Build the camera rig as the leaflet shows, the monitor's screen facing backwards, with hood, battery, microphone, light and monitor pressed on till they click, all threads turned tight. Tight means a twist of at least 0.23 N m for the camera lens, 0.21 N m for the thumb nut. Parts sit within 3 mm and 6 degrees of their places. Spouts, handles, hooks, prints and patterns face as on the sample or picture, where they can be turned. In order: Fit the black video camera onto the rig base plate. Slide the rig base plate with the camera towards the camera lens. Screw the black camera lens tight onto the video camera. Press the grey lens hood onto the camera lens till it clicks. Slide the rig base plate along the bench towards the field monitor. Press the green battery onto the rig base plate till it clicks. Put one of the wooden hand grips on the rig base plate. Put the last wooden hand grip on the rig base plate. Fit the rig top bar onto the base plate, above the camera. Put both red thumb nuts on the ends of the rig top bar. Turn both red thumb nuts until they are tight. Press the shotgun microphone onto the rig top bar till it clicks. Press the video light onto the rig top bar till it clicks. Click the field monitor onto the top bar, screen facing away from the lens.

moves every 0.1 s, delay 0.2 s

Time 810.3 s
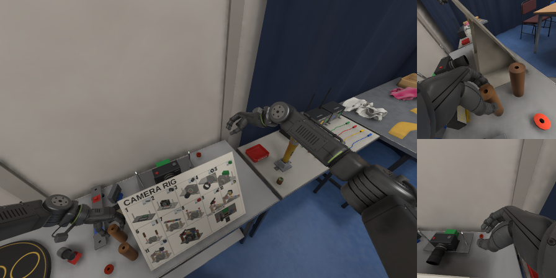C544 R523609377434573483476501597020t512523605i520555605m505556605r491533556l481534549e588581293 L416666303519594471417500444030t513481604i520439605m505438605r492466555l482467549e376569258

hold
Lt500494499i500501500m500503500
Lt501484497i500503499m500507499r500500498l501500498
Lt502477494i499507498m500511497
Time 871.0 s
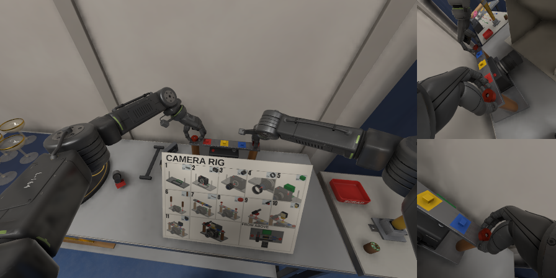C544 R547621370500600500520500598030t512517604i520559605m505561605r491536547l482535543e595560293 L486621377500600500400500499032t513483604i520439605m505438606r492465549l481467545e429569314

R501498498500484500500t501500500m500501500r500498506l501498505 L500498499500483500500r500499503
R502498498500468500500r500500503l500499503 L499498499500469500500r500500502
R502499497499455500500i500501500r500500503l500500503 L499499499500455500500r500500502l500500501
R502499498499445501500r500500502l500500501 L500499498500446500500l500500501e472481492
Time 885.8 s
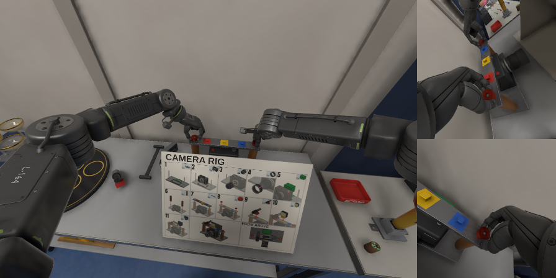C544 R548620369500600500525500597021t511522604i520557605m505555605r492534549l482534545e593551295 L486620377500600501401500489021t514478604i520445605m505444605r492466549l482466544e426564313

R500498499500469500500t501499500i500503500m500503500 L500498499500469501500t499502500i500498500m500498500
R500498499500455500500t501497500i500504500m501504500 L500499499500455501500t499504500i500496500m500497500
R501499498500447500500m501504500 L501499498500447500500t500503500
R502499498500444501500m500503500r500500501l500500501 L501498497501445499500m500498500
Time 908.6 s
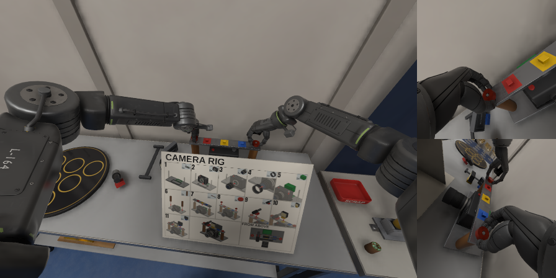C544 R549620369500600499405500533024t513522605i520560605m505557606r492534555l482533550e592563294 L487620376500600500503500400025t512478605i520441606m505439605r491467556l482467550e428546314

R500500498501534499500t502513497i499492499m500492497r500500497l500500498e520485489 L499500498500533500500t502490497i499509498m500507498r500500498l500500498e484500495
R499500498500548499500t502517495i499491498m500490496l501500498 L499500498500547500500t502484495i499509497m500508497r500500497
R499499497501554500500 L498499497500554500500t501484495i499508498m500508498l501500498
R498499497501555501500t502516495m499490497r500500498l501501498 L498499498500556500500i499508498m500508498r500500498l501500498
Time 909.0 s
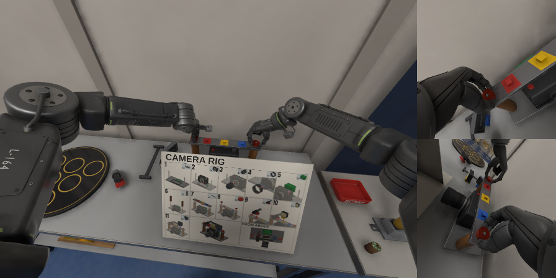C544 R549620369501600499417501555021t513523604i520558605m505556605r492534553l482533548e597560292 L487620376499600499479499402020t514475604i520444605m505441605r491467554l482467549e424546313

R498499497501554501500i499492498r500500498e498470501 L498499499501556499500t499487496r500500498
R497499498501555502500r500500498l500500498 L498499501501555499500i498509498m500510497r500500498l500500498
R497499499501557501500m500490496r500500498l500500498 L498498501501557498500m500509497r500500498l500500498
R497499500502557501500 L498498500501557498500
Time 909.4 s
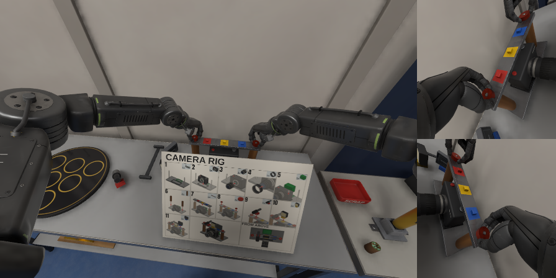C544 R549620369501600498462502593020t512524604i520557605m505556606r492534551l483533546e599549291 L486620376498600499427498432020t514475604i520445605m505441605r492467552l482467546e419551312

R498499500502550500500r500500498l500500498 L499498499500550497500m500507498r500500498l500500498
R498498500502539500500t502512497i499494499m500492498l500500499 L499498499500539496500t498489496i499506498m500505498
R498498500502525500500t501504499i500498499m500498499r500501500l500500501 L500498499500525497500t499496499i500502499m500502499r500499500l501500500
R499498500501513500500t500501500i500501500m500501500r500500501l500500501e491499505 Lt500501500i500499500m500499500r500500501l500500501
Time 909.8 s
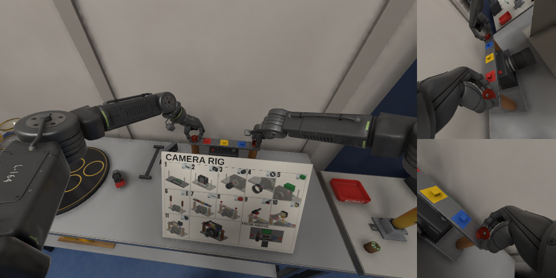C544 R548620369500600500517500599020t511523604i520557605m505555605r492534549l482533544e594549294 L486620376499600500402499480020t515476604i520445605m505442605r492467549l482467544e424562313

R500498500500499500500t501500500i500502500m500502500 L501498500500500499500t500501500i500498500
R500498499500486500500t502500500i500503500m500502500 L501498500500487500500t499501500i500498500m500498500e494493498
R500499499499470500500t502499500i500504500m500503500 L500498500500469501500t499502500i500497500m500497500
R500499498499456500500t502498499i500504500m500504500 L500499499500455501500t499503500i500496500m500496500
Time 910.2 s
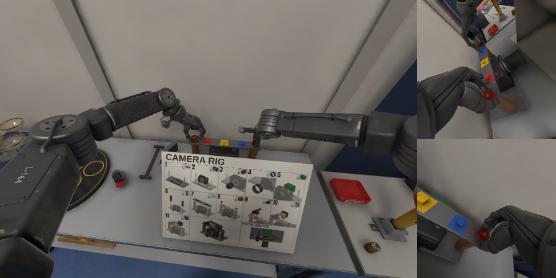C544 R548620369500600500522500598025t510520604i520558605m505558606r492534550l482533545e593549295 L486620377500600500401500486024t515478604i520443605m505441605r492467550l482467545e425563313

R501500498499447500500t501498499i500501500e513501492 L501499498501447500500m500499500e485462496
R502499499500444500500t500498500m500503500r500500501l500500501 L501499497501445499500t500502500
R502498500501444501500i500500501r500500503l500500503 L501498496501444498500t500502500i500499500r500500502l500500501e505464501
R502497501502443502500t501500501m500498500r500500506l500500505 L501498497501443498500t498500500i500501500r500499505l501500505
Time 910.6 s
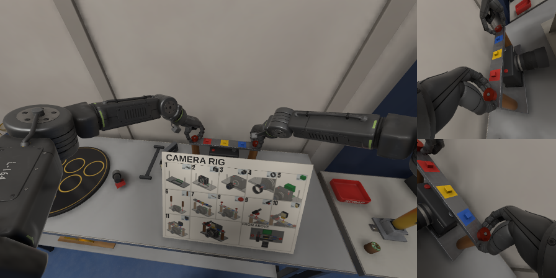C544 R548621369501600498471503596030t512518604i520561605m505562606r492534550l482533545e598549292 L486620377497600500421498438030t514481604i520439605m505438605r492467550l482467545e420552312

R501497501502442502500t501504500i500496500m500494499 L502498499501441498500t498496500i500505500m500504500
R500498500502440502500t501505500i500494499 L502497501502440498500m500499500
R499499499501446503500t500505500i500494500m500495500 L501497501503446499500i500499500l500500501
R498499497501457503500t500504500i500499500m500496500 L500498500503457499500t500497500i500498500m500499500e524500507
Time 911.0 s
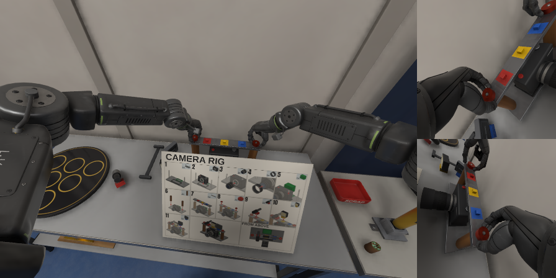C544 R549620370502600499421502561025t512520604i520560605m505558605r492534556l482533550e597558292 L486620376499600498472498404026t513479604i520441605m505438605r492466555l482467550e424546313

R498499496501476502500t500499500i500498500m501500500 L500498499502477500500i500503500m500502500
R499500496501497501500t501507498i499495498m500498498r500500499l500500499 L500499498501498500500t501490498i499507499m500506499r500500498l500500498
R499500496500520500500t502514496i499492498m500495498r500500497l500500498e513492493 L500500498500520500500t502484495i499510498m500508498
R500500497500539499500t502518495i499491498m500492497l501500498e522480488 L499500498500539500500t501487496i499507498m500505498r500500497
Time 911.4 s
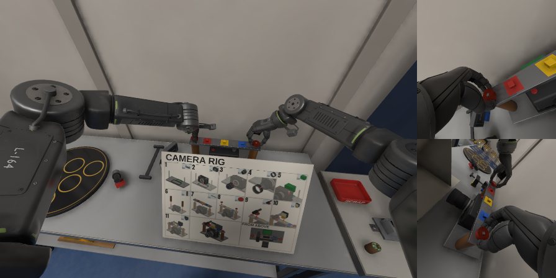C544 R548620369499600500405499531023t512522604i520558606m505557605r492534556l482533550e592564294 L487620376500600500505500400023t512477604i520443605m505440605r492466555l482467550e429546314

R499499497500550499500t503516495l501500498 L499500498499550500500i499507498m500505499l501500498
R499499498501555500500t504516495i499491498m500491497r500500498l501500498 L499499498500555500500i499508498r500500498
R498500497501556501500r500500498e503463498 L499499499500555499500m500506499r500500498l501500498
R498499497502555501500r500500498l500500498e496471502 L499499499501555499500t501487496i499510498m500508498r500500498l500500498
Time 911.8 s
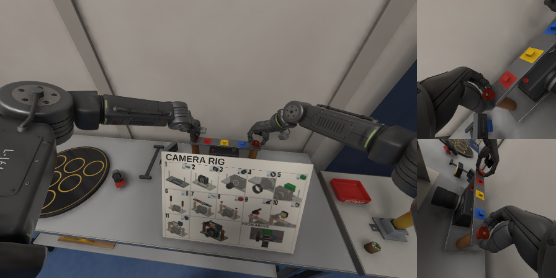C544 R549620370501600499429502570020t511524604i520557605m505556605r492534553l483533547e599556291 L487620376499600499460498409021t512475604i520443605m505441605r492466552l483467547e423546313

R497499497502555501500r499500498l500500498 L499499500501555498500t502485495r500500498
R497499499502557501500 L499499500501557498500r500500498l500500498
R497498499502555500500r500500498l500500498 L499499499500556497500r500499498
R497498500502546500500 L499499498500547497500l500499499
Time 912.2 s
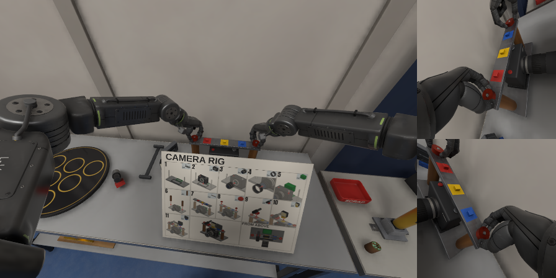C544 R549620369500600498482502598020t511524604i520557605m505556605r492534550l482533545e597548292 L486620377497600500415498447020t513476604i520444605m505442605r492466549l482467545e419555312

R498498500502534500500t503509498i499494499m500495499 L500499498500535497500t500490497i499505498m500503499
R498498500502521500500t501502500i500499500m500499500r500500501l500500501 L500499498500521498500t500498500i500501500m500501500r500501501l500500501
Rt501500500i500502500m500501500 L501499499500511499500t500501500i500499500m500499500r500501501
Rt501500500i500503500m500502500 Lt500501500i500498500m500498500
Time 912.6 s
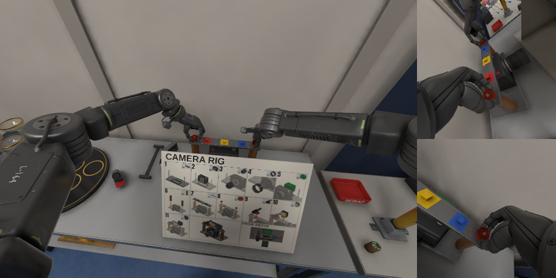C544 R548620369500600500526500596022t510522604i520557605m505556605r492534549l482533544e592548295 L486620377500600501401500490022t514477604i521444605m505442605r492466549l482466544e425563313

R499499499t501500500i500503500m500503500 L501499498500502500500t499501500i500498500m500498500
Rt501499500i500503500m500503500 Lt499502500i500497500m500497500
Rt501497500i500503500m500504500 Lt499503500i500497500
Rt501497499 Lm500499500
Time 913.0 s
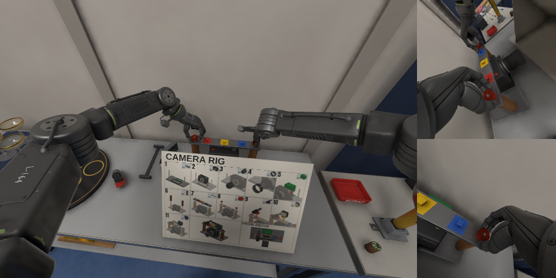C544 R548620370500600500528500596026t510520604i520560605m505559605r492534550l482533545e592549295 L486620377500600501400500492026t514479604i521441605m505440605r492466549l482467545e426563314

Rt501498499m500501500 Lt500502500i500497500r500500501l500500501
R500499499500498500500t501499500r500500502l500500501 L500499499500497500500t500502500r500500502l500500502e502497501
R500498499500491500500m500501500l501499502 L500498499500491500500t499502500l500500503e496494499
R500498498500480500500t501499501m500501500l501499502 L500498500500479500500r500500502
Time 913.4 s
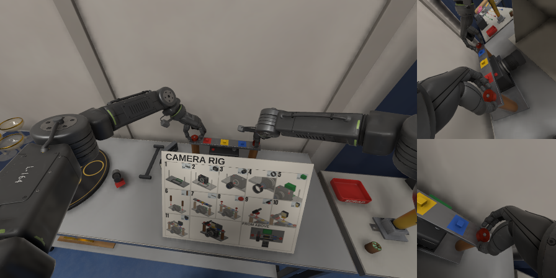C544 R548620369500600500528500596031t511518604i520562605m505561605r492534550l482533545e592549295 L486620377500600500400500492031t513482604i521438605m505439605r492466550l482467546e426563314

R500499498500464500500r500500502l500499502e514497491 L500499500500464501500i499500500m500499500l500500502
R501499498499452500500t501499500 L500498499500452500500r500500502
R501499498500446500500r500500502l500500502e511499493 L501498497500446500500l500500501e489459497
R502498499501444500500 L501498496500445499500r500500502l500500501e500457499
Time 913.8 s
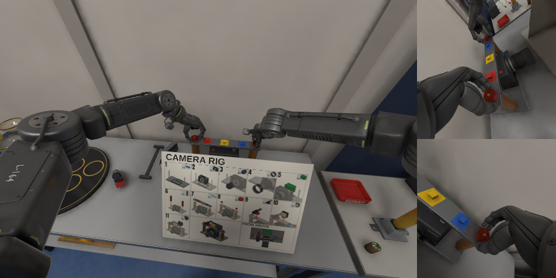C544 R548620369500600499497501600033t512517604i520562605m505562605r492534553l482532548e596548293 L486620377498600500408498460033t513483604i520437605m505438605r492466552l482467548e421558312

R502498500502444501500r500500502 L501499496500444498500e507466501
R502498501502443501500t500502500i499497500m500497500l500501501 L501499497501443498500t500497500i500503500m500502500r500500502l501501501e513478503
R501498501501441502500t500505500i499494500m500495500 L501498499502441498500t500495500i500505500m500504500
R500498500501440502500m500495500 L501497501503441499500t500495500i500505500
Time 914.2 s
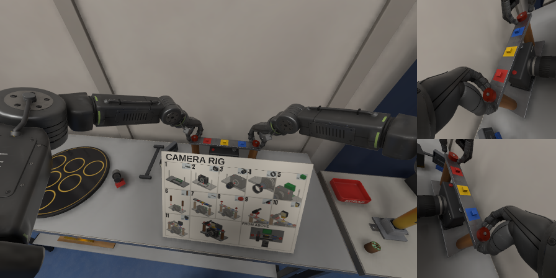C544 R549620369502600499434502575031t512517604i520561605m505561605r492534555l482533549e599552291 L486620376498600498454498411031t513482604i520439605m505438605r492466555l482467550e421547312

R499498498501448503500t500504500i500499500m500495500 L500497501503449499500t500496500i500501500m500499500
R498499496501460503500t500504500m500495500 L500497500502461500500t500496500m500499500e524501507
R498499496501476502500m500499500 L500498498501476500500t500496500i500499500
R499499496501489501500t500501500 L500498498501489500500t501495498i500505499m500504499
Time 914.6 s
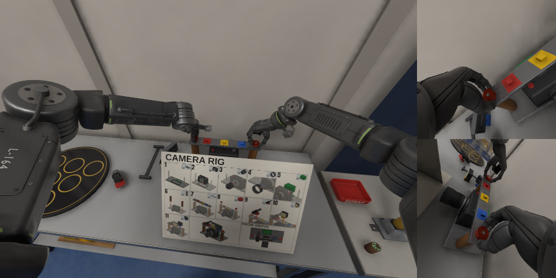C544 R549620369500600499406501535024t512522604i520559606m505556606r492534555l482533550e593562294 L486620376500600499501499400026t513478605i520441606m505438605r492466555l483468550e428546314

R500500497500501500500t501510498i500493499m500494498r500500499 L500500499500501500500t502484495i499510498m500509498r500500498l500500498
R499500498500511500500t503520493i499488497m499487495r500500498l500500498 L500500499500511500500t503480493i499512497m500510497
R499501498500524499500t504528489i498484495m499483493r500500497 L500501499500524500500t502484495i499509498m500506498r500500497
R499501498500535499500l501500498e520486489 L500501499500535500500t503481494i499510497m500506498l501500498e483500495
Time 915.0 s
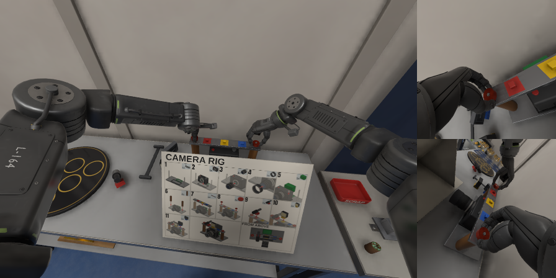C544 R548620369499600500404499529021t512523604i520557605m505556606r492534554l482533549e592563295 L486620376500600500506500400021t512476604i520443605m505442604r492466554l482468549e429545314

R499500498500542499500t505528488r500500498l501501498 L500500499500542500500r500500498
R500500498501545500500r500500498 L500500499500545500500t503480493i498511497m499507498r500500498l501500498
R499500498501547501500r500500498l500500498e506465496 L500500499500546499500t504478491i498512496m499509497r499500498l500500498e489503497
R499500498501545501500 L500500499501545499500t504475490i498514496m500510497r499500498l500500498
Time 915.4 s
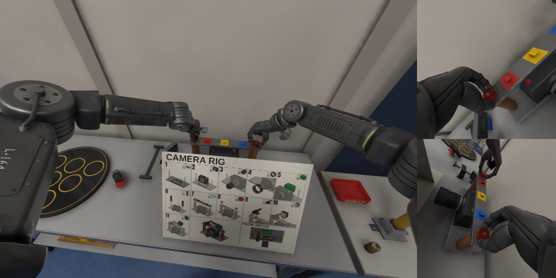C544 R549620370501600499424502565019t512524604i520556605m504555605r492534552l483534547e599558291 L486620377499600499466499406021t512476604i520443605m505442604r492467551l483468547e423546313

R499500498501538502500r500500498l500500498 L500500500501538498500t504475489i498515495m500511496r500500498
R499500499501528501500 L500500500501529498500r500499498l500499499
R499500499501518501500 L501500499501518499500l500499499
Rr499501498l500501499
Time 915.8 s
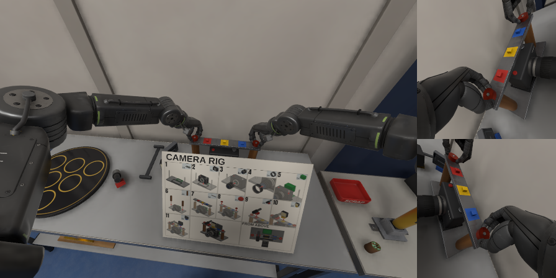C544 R549620369500600500459500591019t511523604i520556605m504555605r492533549l482534545e598548291 L486620377500600500430500429020t512475604i519443605m504443604r492467549l482467545e420549312

hold
hold
hold
Lm501509497r500499499l500499499
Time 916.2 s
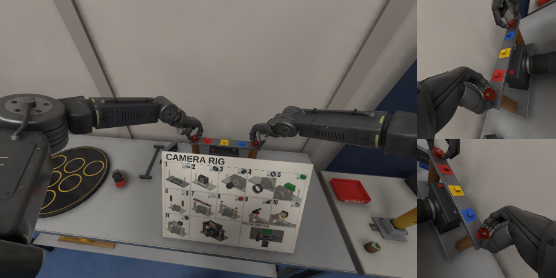C544 R548620370499600500466500594019t511523604i520556605m504555605r491534548l482535544e598547292 L486620377500600501424501435020t512476604i519443605m504443604r492466548l482466544e419551312

R499500499500499500500t504522492i499489497m500489495r500501500l500500499 L501500499499499500500t502480493i499511497m500507498
R499499499500496500500t501508498i500496499m500496499l500500499 L501499499499496500500t501493498i500504499m500502499l501500500
R499499499500491500500t500499500i500501500m500501500r500499500l500500501 L501499498499492500500t500501500i500499500m499500500r500501501l500501501
R500499499500486500500t500499500i500502500m500501500r500499500l500500501e500505501 L501499498500486500500t500501500m500499500
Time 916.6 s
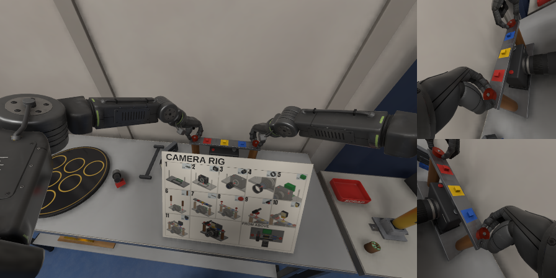C544 R548620370500600500466500594020t511523604i520556605m504555605r491535548l482535543e598547292 L486620377500600501425500434021t512476604i519443605m504443604r492465548l482466543e419551312

R500499498500482500500t500499500i500502500m500502500 L501499498500482500500t500501500i500498500m500498500
R500498498501480500500t500499500i500502500m500502500 L500498499500480500500t501501500i500497500m500497500
R499498498501478500500t500495500i500505500m500506500r500500501l501500501 L501498499500478500500t501502500i500496500m500497500e507494502
R500499499500470500500t501495500m501506499l501498502 L501498499500470500500i500499500
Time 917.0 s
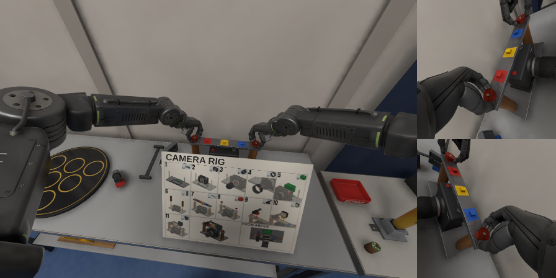C544 R548620369500600500450500587025t511520604i520559605m504558606r492534548l482535544e599549291 L486620377500600500437500422026t511479604i519440605m504441604r492466549l482467544e421546312

R500499499500461500500t501503500i500497500m501497500r500500508l501498506 L500499498500461500500t501498500i501502500m501501501r500500507l501501506
R500499499500454500500m501495500r500500507 L500499499501454500500t501496500i501504500m501503501
R500499498500451501500l500500504 L500499500501452500500i500504501m501504501
R499499497501458502500t501500500i500495500m500494500 L501499499501458500500t500497500i500499500m500499500
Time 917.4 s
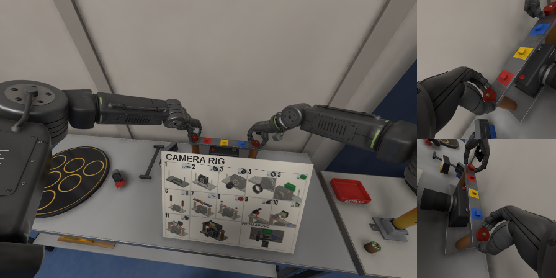C544 R548620370501600499418501558025t512520604i520558605m505558605r492534555l482533549e598557291 L486620377500600499476499403025t513478604i520441605m505440606r492466555l482468549e423545313

R499499497501467502500t501504499i499497499m500497499e476513513 L501498499501468500500t500501500i500501499m500501499
R499499497501480501500t501515496i499492498m500493497r500500498l500500498 L500498498501480500500t501490498i499505499m500506498r500500499l500499499
R500499497500491500500t502526491i498488496m500489494 L501499498500491500500t503478493i499511497m500512496r500500497l500500498
R500500497500504500500t503529489i498487496m500487494r500500497l501500498 L500500498500503500500t504471489i498514496m499513495
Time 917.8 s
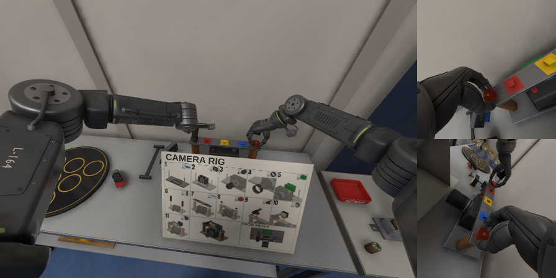C544 R548620369499600500404499528022t513521604i520556605m505556605r492534555l482533550e592563295 L487620376500600500508500400024t512478604i520442605m505442605r492466555l482468550e429546314

R499500497500515499500i498486495m499486494l501501498 L500500498500513500500t503480493i499509498m499509497l501500498
R499501498500531499500r500500498 L500500498500527500500t504479493i499509498m500509497r500500498l501500498
R499501498500544498500r500500498l500500498e521477488 L500501499500539500500t504482494i499508498m500508497r500500498e481501494
R499501499501552499500t506527489i498487496r500500498l500500498 L500501499500546500500i499510497r500500498l500500498
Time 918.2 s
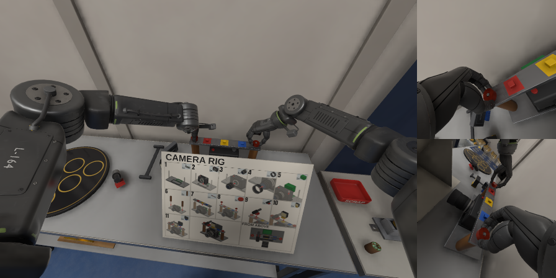C544 R548620369500600499410501544019t510523604i520555605m504555605r492534552l482534547e594562294 L487620377499600500493500400021t511476604i520443605m505443605r492466552l483467547e427546314

R499500498501555500500 L500501499500549499500t503479492i499511496m500510496r500500498l500500498
R499501498501554501500t507528489r500500498l500500498e498462500 L500501499500549499500t504476491i498513496m500511496r500500498
R498500498501554502500 L500500499501549499500t504475490i498514496m500512495r500500498l500499498
R498500499502548502500 L500500499501543499500
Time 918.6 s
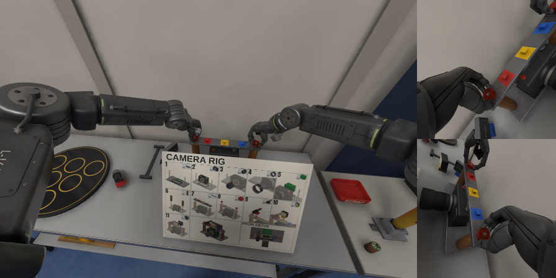C544 R548620369502600499444502583019t510523604i520555605m504555605r492534550l482534545e598550292 L486620377499600499449499414020t511476604i520443605m504443604r492466550l483467545e422547313

R499500499502540501500r500501498l500501499 L501500499501535499500r499499498
R499499500502528500500 L501500499501524499500
R500499500502516500500 L501500498500514499500
Rt512528489r500501499l500501499
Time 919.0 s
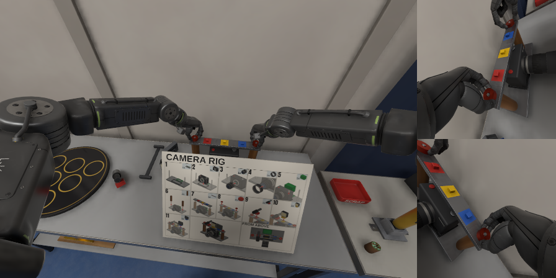C544 R548620369500600499487501599019t507524604i520555605m504556605r492534548l482534544e596545293 L486620377499600501419500441020t513476604i519443605m504444604r492466548l482466544e419554312

hold
R500500499 Lt501474490m501510497r500499499l500499499
hold
Rt513528488r499501500
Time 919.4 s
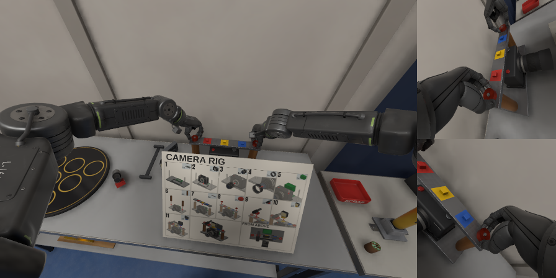C544 R548620369500600501493499600019t507523604i520554605m504556605r492535547l482535543e595545293 L486620377500600501416500446020t513476604i519443605m504444604r491465547l482466543e419555312

Rt513527489 Lt501475490i499513496r500499500l500499500
R500499499500498500500t507514497i499494499m500493498 L502500498499498500500t500488496i499506498m500505498
R500499499500494500500t499500500i500501500m500500501r501499500 L502500498499494500500t501500500i499500500m499500500r500501500l500501500
R500499499500489500500t500499500m500501500e500501501 L501499498500489500500t500501500i500499500m500499500r500501500l500501500e504488501
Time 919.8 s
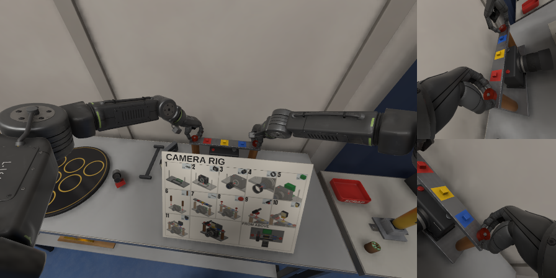C544 R548620369500600501492499600020t507523604i520555605m504556605r491536547l481535543e595545293 L486620377500600500416500445021t512477604i520443605m504444605r492464547l482465543e419555312

R500500499500484500500t500499500i500502500m500501500 L501499498500483500500t501501500i500498500m500498500
R501499499500481500500t501499500i500502500m500502499 L501499498500480500500t501501500i500497500m500497500
R501498499500480500500t500497500i500503500m500503500 L501498498500478500500t501502500i500496500m500497500
R501498499500474500500t503494500i500505500m500506500r500499503l500499501 L500498498499470500500t501503500i500498500m500497500e509482502
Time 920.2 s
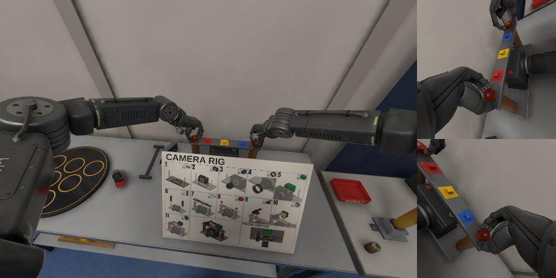C544 R548620369500600500478500597024t507521604i520557605m504558605r492535547l482535543e596545292 L487620377500600500425500433026t512480604i519441605m504441605r492465547l481466543e419550312

R500499498500466500500t504496500i500504500m501503500l501498504 L500499498499460501500t500503500m500499500r500500501l501500501e511489503
R501499499500458500500t504498500r499499506l500499503 L500499498500450500500t500495500i500504500m501504500r500501508l501501507
R501499499500453501500t503500500l500500504 L501498499501444500500t500495500r500501508
R501499499501450501500t502506500i500496500m500495500r499500505l500499505 L501497500503447500500i500499500m501499500e525500508
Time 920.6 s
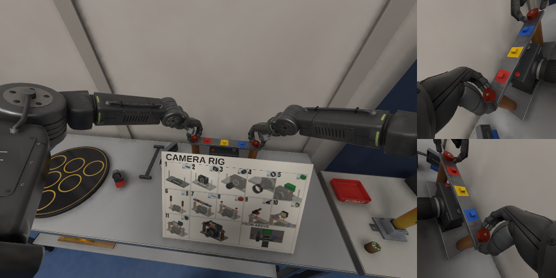C544 R548620369501600499447501585033t510516604i520561605m505562605r492534551l482534546e598549291 L486620376499600498456498410030t513481604i520439605m504439605r492466549l482466545e422546312

R500499498501449502500t501505500m500495500r500500503 L501498500502456500500t500496500i500498500
R499499497501453502500i500496500m500495500 L500498499502469500500t500496499i500502500m500503499
R499499497501461502500t500503500i500496500m500495500 Lt501485496i499509499m500509498r500500499l500500499
R499499497501473501500t500503500i499500500m500499500 L499500499500496500500t503476491i499514497m500514496r500500497l500500498
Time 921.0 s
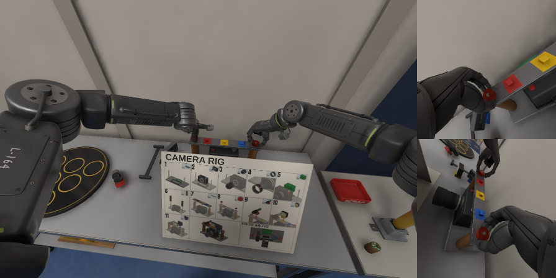C544 R548620369501600499412501547025t512521604i520558605m505558605r492534555l482533550e595560293 L487620377500600500505500400025t513477604i520439605m505439605r492466555l482467550e428546315

Rt500501500i500501500 L500500499500507500500i499511497
R499499497500497500500t501509498i499494499m500494498r500500499l501500499 L499500498500519500500t503476490m499511496l501500498e490499497
R499500497500507499500t502519494i499488497m500488495r500500497l501500498 L499501498500531500500t502474489i498511497m499512496r500500498l501500498
R499501498500518499500t503527489i498485495m500483492e511493494 L499501498500541500500r500500498
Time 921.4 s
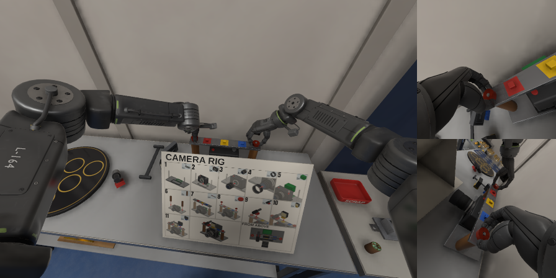C544 R548620369499600500403499526023t512522604i520558605m505558606r492534555l482533550e592563295 L487620376500600500503500400020t514475604i520443605m505442605r492466552l482467548e428546314

R500501498500530499500i498487496m500484493l501500498 L499501498500546500500m500512495r500500498l500500498
R500501499500540500500t505528489i498487496r500500498l501500498 L499500499501544499500i499512496r500500498l500500498
R500501499500545500500t506527489r500500498e516472491 L500500499501536499500
R499500499501542501500t508527489m499484493r500500498l500500498 L501500500501525499500t499476490i499513496r500499498l500499498e496505499
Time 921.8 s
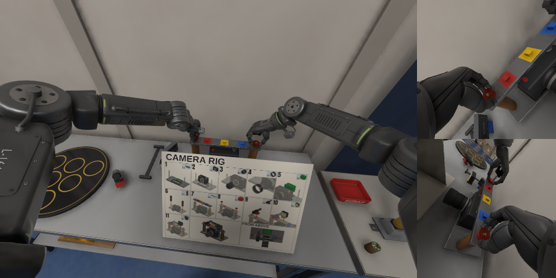C544 R548620369501600499417501556019t508524603i520555605m506556605r492533552l483533547e597560293 L486620376499600500454499411019t516474604i519442605m504442604r492467550l482467545e422546313

R499500498501534501500
R499499498501523501500t512527489r500500498l500500498 L501500499t497476490
R500500499501513501500t515527489m498484493r500500498
R500500499 Lt496476489m501511496r499499499l500499499
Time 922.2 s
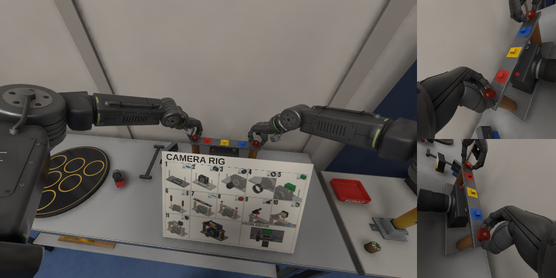C544 R548620369500600500440500580018t504524603i521554605m507556605r492533550l482533546e599551291 L487620377500600500440500420019t517474604i519443605m504443604r492466548l482466543e421547312

Rt517527489r500501498l500501499 L501500499500501500500
hold
Rt518527488l500501499 Lt495475489r500499499
hold
